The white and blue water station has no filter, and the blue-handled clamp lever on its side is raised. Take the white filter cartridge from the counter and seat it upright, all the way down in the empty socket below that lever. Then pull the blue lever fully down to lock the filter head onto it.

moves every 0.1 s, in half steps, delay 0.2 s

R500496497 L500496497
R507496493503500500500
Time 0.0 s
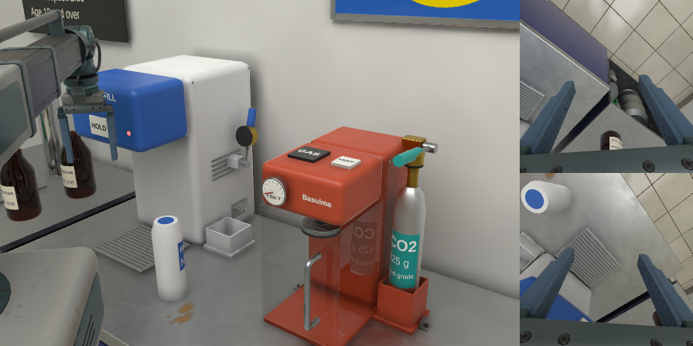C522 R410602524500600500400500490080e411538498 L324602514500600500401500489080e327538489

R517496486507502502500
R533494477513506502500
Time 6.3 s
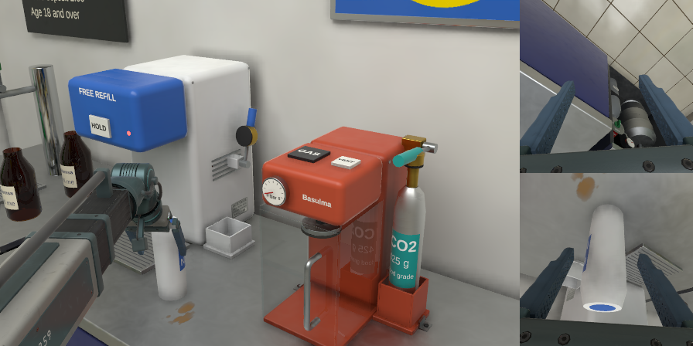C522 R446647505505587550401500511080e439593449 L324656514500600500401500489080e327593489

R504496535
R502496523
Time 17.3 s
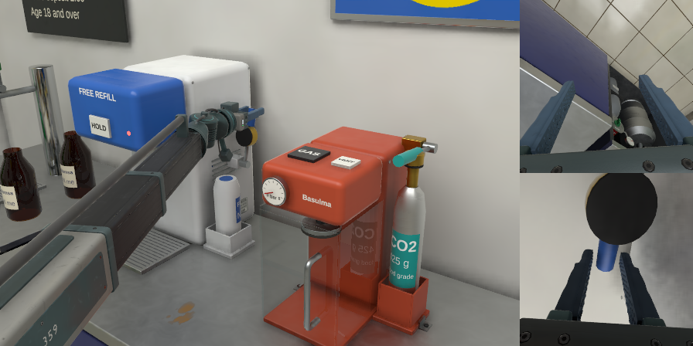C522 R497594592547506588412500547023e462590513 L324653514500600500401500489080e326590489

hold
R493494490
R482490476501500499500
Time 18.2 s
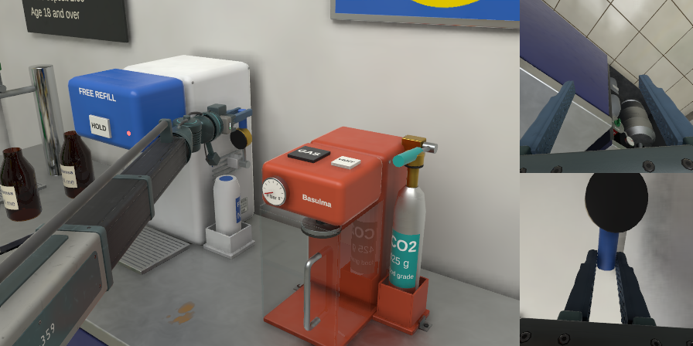C522 R488593581550504587413501550022e451590501 L324653514500600500401500489080e326590489

R460528447488510511500
R461536448487510512500
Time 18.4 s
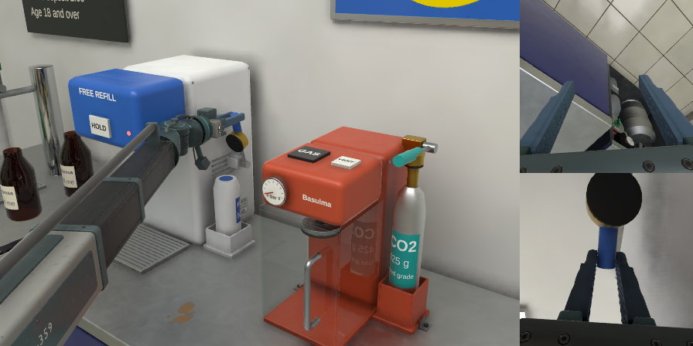C522 R485594577553506585415501553022e448590499 L324653514500600500401500489080e326590489

R464542451486508517500
R466548455484504518500
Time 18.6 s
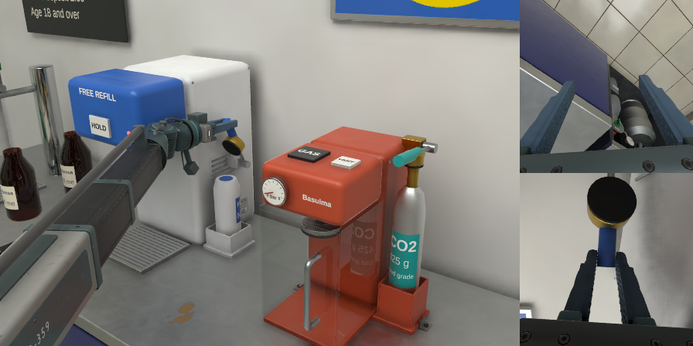C522 R481597571556511582417501556023e442590495 L324653514500600500401500489080e326590489

R468554458480502519500
R472562463476500521500
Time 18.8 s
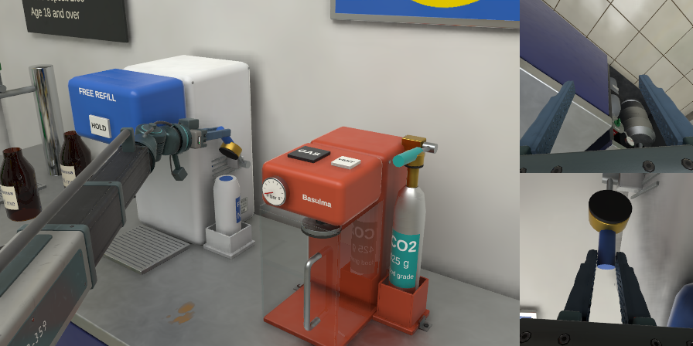C522 R477602567558518579419501559023e438590492 L324653514500600500401500489080e326590489

R477564470475498524500
R482562476475498524500
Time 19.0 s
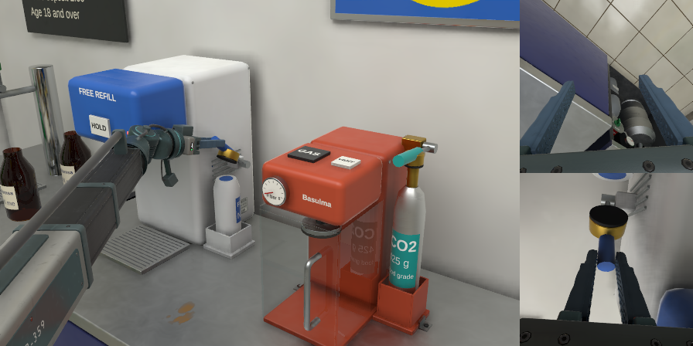C522 R474608562558527577420501560022e435590489 L324653514500600500401500489080e326590489

R488558481477498519500
R490548487478498518500
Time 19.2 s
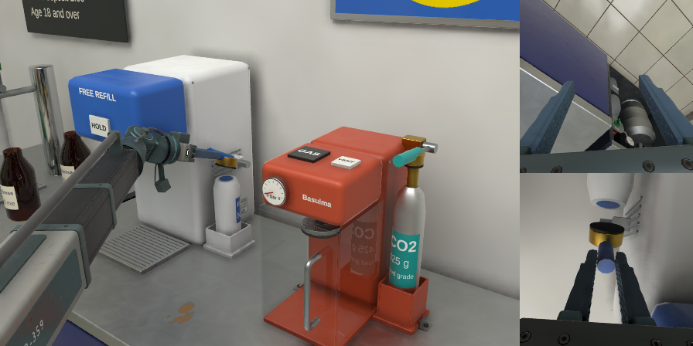C522 R470616558555541573420500560023e434590488 L324653514500600500401500489080e326590489

R495538491484498515500
R497526494488498511500
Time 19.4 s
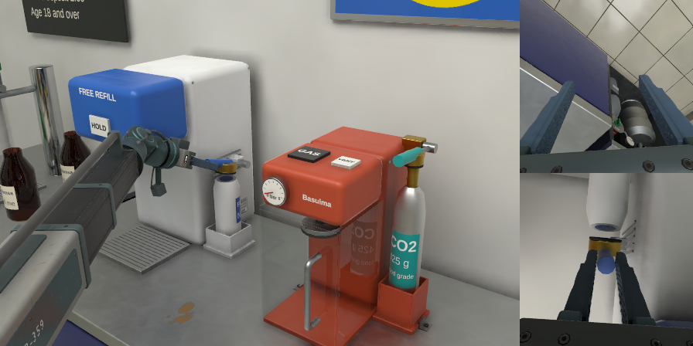C522 R469622557552550569420501560023e434590489 L324653514500600500401500489080e326590489

R499512496493498507514
hold
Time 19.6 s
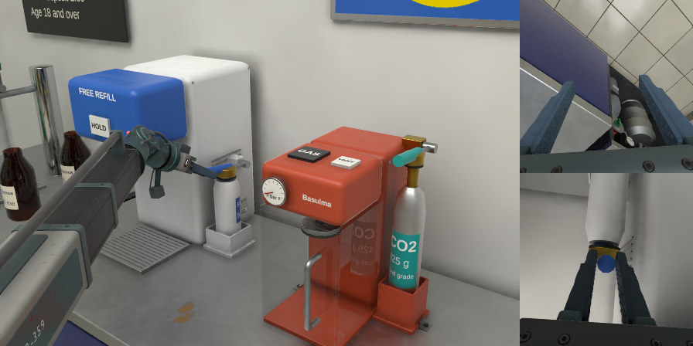C522 R469625556550555566420500560023e435590489 L324653514500600500401500489080e326590489

R500506497
hold
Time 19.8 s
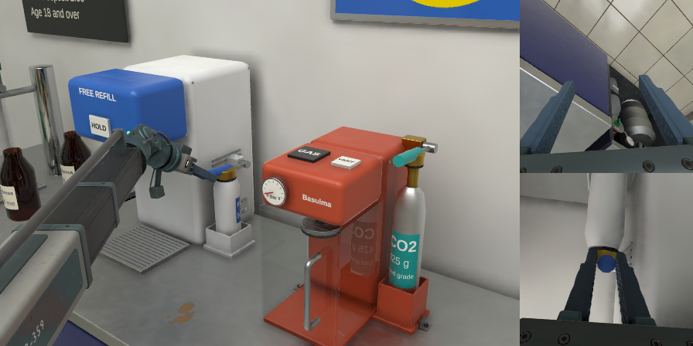C522 R468626556549558565420500560023e435590490 L324653514500600500401500489080e326590489

hold
hold
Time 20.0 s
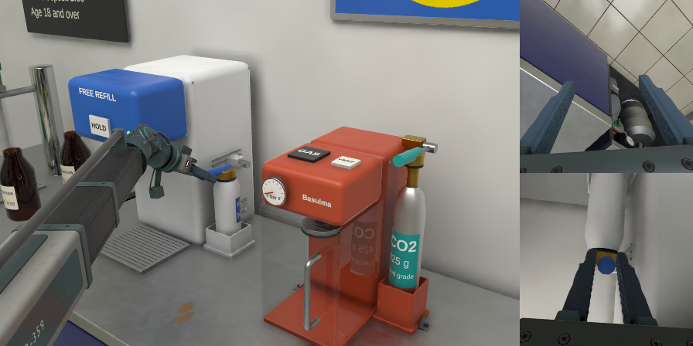C522 R468627556548559565420500560036e436590490 L324653514500600500401500489080e326590489

hold
hold
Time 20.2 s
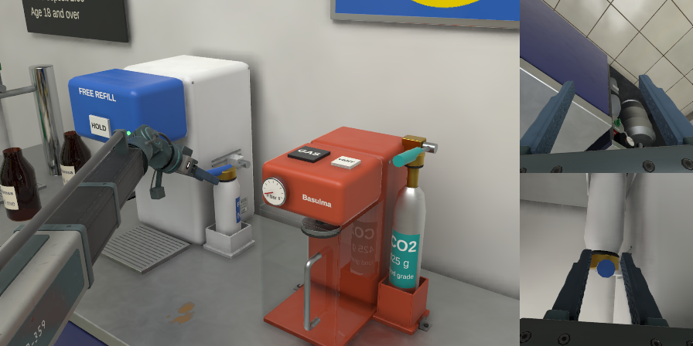C522 R468628556548559565420500560037e436590490 L324653514500600500401500489080e326590489

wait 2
R486488480503498497522
R475482460507494496540
